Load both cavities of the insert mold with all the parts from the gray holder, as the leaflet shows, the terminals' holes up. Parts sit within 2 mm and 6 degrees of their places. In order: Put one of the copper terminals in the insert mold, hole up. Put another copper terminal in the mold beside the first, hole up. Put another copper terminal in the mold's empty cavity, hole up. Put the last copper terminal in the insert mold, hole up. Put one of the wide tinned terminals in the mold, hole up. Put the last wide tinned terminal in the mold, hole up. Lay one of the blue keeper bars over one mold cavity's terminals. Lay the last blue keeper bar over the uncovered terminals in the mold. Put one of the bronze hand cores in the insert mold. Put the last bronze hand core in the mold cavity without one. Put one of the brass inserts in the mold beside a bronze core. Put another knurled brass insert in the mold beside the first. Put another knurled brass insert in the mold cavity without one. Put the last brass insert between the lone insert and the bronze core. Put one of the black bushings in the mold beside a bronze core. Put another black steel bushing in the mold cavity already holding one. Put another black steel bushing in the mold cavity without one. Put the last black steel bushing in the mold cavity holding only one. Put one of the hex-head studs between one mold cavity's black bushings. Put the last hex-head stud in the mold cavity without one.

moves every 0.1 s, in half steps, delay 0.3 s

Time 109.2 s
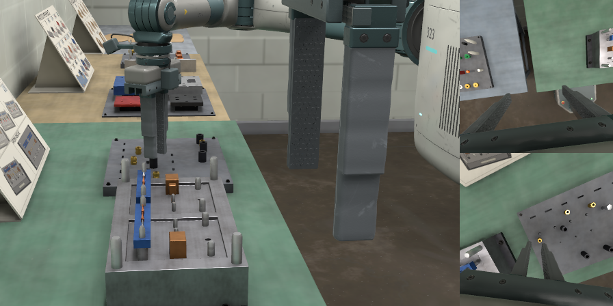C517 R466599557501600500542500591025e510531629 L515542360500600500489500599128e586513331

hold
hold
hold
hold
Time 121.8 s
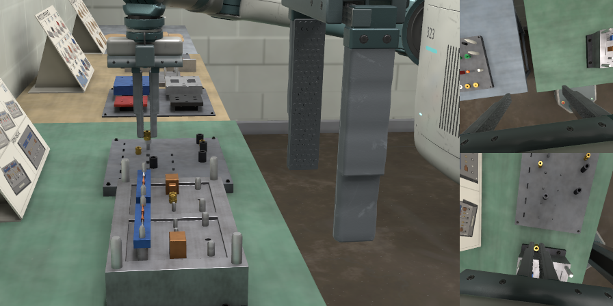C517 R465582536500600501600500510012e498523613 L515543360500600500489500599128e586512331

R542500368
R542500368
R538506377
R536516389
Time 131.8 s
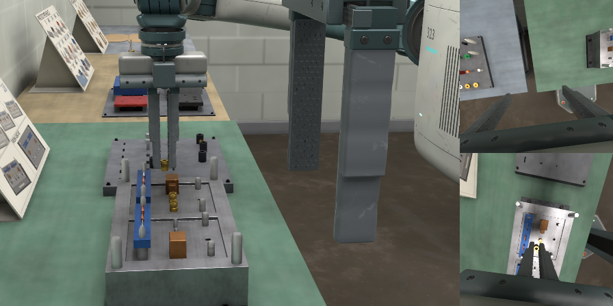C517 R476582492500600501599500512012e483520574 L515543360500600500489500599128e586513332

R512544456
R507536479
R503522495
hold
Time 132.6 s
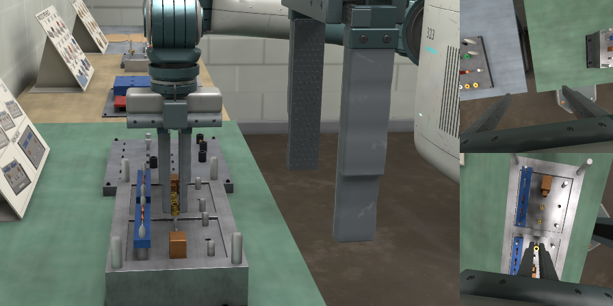C517 R481591474500600501599500510012e481525559 L515543360500600500489500599128e586512332

R502504502
R502508502
R502510500
R502514500
R502518500
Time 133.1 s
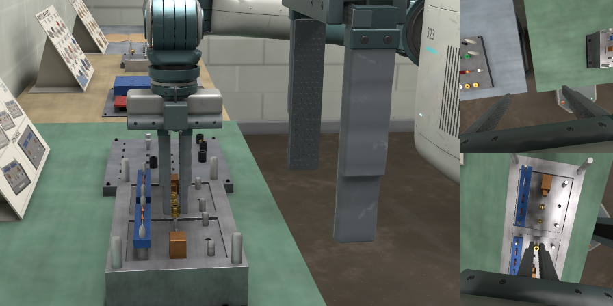C517 R481592474500600501599500510012e481525559 L515543360500600500489500599128e586512332

R502518502
R502516502
hold
hold
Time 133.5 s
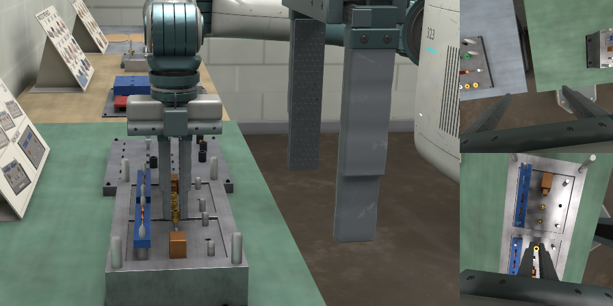C517 R481595474500600501599500510012e481527559 L515543360500600500489500599128e586512332

hold
hold
R502500500500500500510
R502500500500500500509
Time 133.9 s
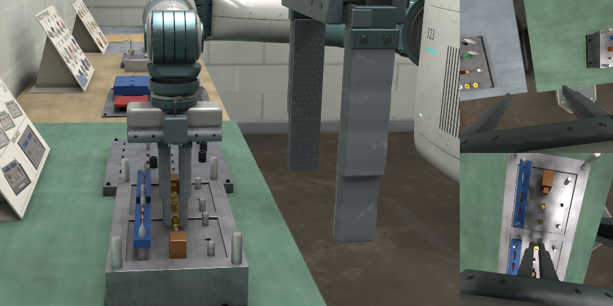C517 R480596474500600501599500510012e481528559 L515543360500600500489500599128e586512332

hold
hold
R503490505
R502476509
R503462523
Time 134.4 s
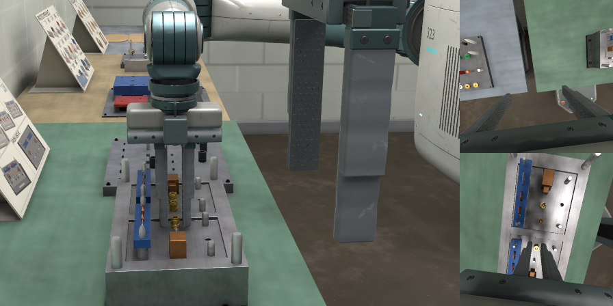C517 R480597474500600501599500510021e481528558 L515543360500600500489500599128e586512332

R503450548
R505452579
R506462610
R509480633
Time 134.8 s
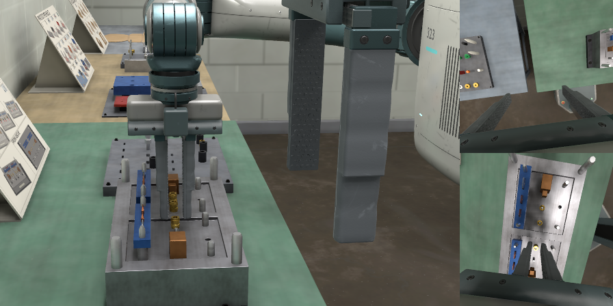C517 R481592477500600501599500510021e481525561 L515543360500600500489500599128e586512332

R508490643e530498636
R510494646e539498636
R510496646e548498640
R511498648
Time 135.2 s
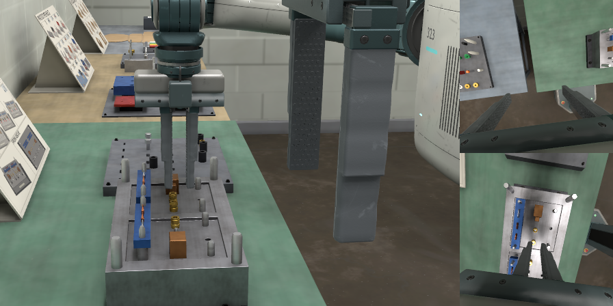C517 R481588496499600500599501510021e485523581 L515543360500600500489500599128e586512332

R509498648
R509500650
R509500648
R511500648500500498504
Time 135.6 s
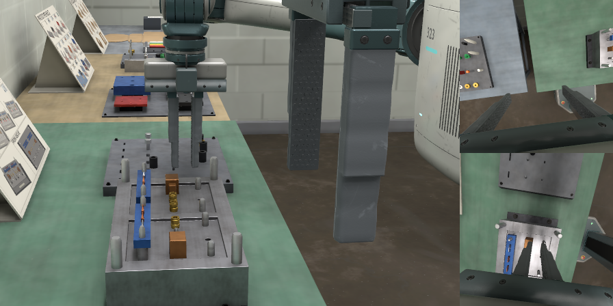C517 R482587520499600500599501510021e493523604 L515543360500600500489500599128e586513331

R511498648e596508618
R511498650e604504612
R509498650
R509498648
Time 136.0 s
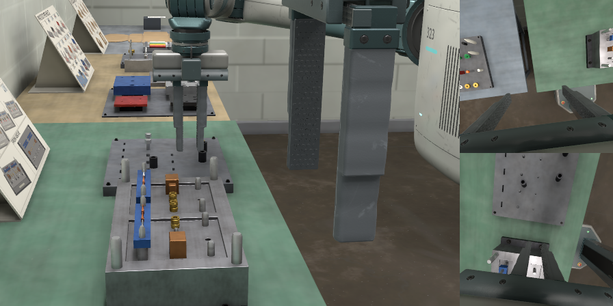C517 R483587543500600500599500510025e507526625 L515543360500600500489500599128e586513331

R509498648
R509500648
R509500648
R509502648e609506560
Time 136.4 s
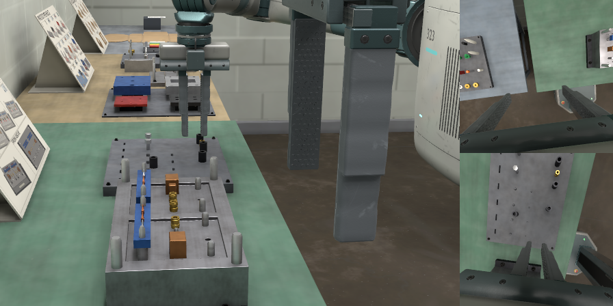C517 R485587568500600500599500511025e526527642 L515543360500600500489500599128e586513332

R510506646
R509518641
R509534633
R509550615
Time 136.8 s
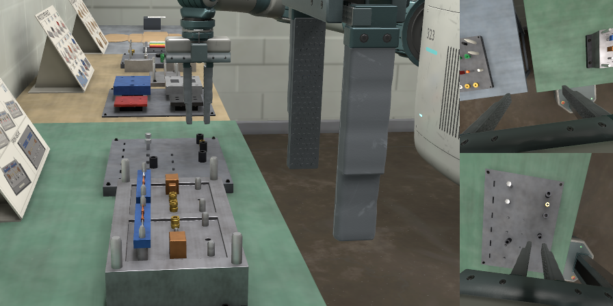C517 R485587592500600499599500511025e544529653 L515542360500600500489500599128e586512332

R509562588
R505562559
R503550531
R503534515
